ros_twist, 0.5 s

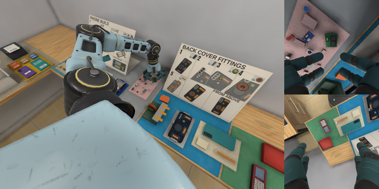R 546 -164 331, 0 0 -100, 0 100 0, 112, tips 19 -66 131, 19 66 131, -19 66 131, -19 -66 131. L 438 461 51, 6 -16 -99, 85 -50 13, 30, tips 19 24 109, 19 -23 109, -19 -24 109, -19 24 109. Base. Head 58 55. Camera 93 63 624, 30 48 -82, 85 -53 0

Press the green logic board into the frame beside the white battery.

right_twist: {linear: {x: -0.001, y: 0.000, z: 0.000}, angular: {x: 0.00, y: 0.00, z: 0.00}}
right_gripper: {position: 0.112}
right_thumb: {thumb_x: 0.000, thumb_y: 0.000, thumb_z: 0.000}
right_index: {index_x: 0.000, index_y: 0.000, index_z: 0.000}
right_middle: {middle_x: 0.000, middle_y: 0.000, middle_z: 0.000}
right_ring: {ring_x: 0.000, ring_y: 0.000, ring_z: 0.000}
left_twist: {linear: {x: 0.006, y: -0.001, z: -0.030}, angular: {x: 0.00, y: -0.01, z: 0.02}}
left_gripper: {position: 0.031}
left_thumb: {thumb_x: 0.000, thumb_y: 0.000, thumb_z: 0.000}
left_index: {index_x: 0.000, index_y: 0.000, index_z: 0.000}
left_middle: {middle_x: 0.000, middle_y: 0.000, middle_z: 0.000}
left_ring: {ring_x: 0.000, ring_y: 0.000, ring_z: 0.000}
cmd_vel: {linear: {x: 0.000, y: 0.000}, angular: {z: 0.000}}
head: {pan: 0.00, tilt: 0.00}
